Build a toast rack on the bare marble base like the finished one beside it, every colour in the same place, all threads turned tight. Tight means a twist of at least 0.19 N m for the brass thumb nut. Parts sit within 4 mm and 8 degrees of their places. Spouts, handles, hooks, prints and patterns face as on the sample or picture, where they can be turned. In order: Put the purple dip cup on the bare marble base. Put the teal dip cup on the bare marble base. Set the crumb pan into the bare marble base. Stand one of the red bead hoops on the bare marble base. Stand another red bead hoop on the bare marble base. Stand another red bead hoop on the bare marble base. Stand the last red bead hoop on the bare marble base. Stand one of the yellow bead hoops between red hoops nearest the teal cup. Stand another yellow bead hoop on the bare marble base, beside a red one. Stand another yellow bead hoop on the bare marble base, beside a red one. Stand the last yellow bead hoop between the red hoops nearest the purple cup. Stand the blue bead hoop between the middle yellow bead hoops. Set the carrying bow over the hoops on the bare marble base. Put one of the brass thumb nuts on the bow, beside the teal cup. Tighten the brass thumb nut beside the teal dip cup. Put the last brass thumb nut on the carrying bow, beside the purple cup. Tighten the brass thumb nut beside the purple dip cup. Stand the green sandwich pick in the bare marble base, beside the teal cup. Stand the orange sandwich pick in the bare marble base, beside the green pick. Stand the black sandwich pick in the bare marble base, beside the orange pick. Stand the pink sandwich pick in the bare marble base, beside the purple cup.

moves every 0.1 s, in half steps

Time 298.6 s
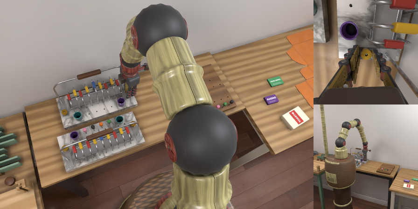C562 R491744392496600505440494580030e511587334

R501496499504384496488
R501496499503422497500
R503498497501474499500
R504498496499542501500
R503498497496594504500
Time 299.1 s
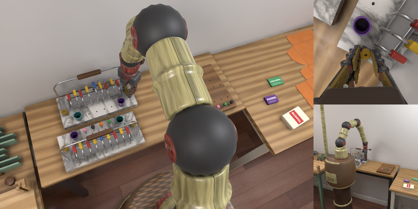C562 R490743392496600505422494563024e511587334

R503498497494620505492
R503498497495624507500
R503498497497624505500
R503498497496616504510
R503498497497576503506
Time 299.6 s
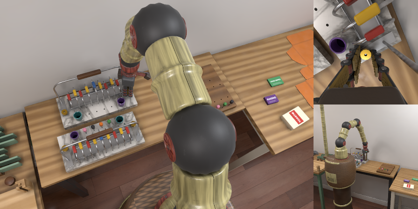C562 R490743392497600505516496599024e510586334

R503498497499526501500
R503498497500460500500
R503496497503406497500
R503494500504380496500
R501496499504376496500
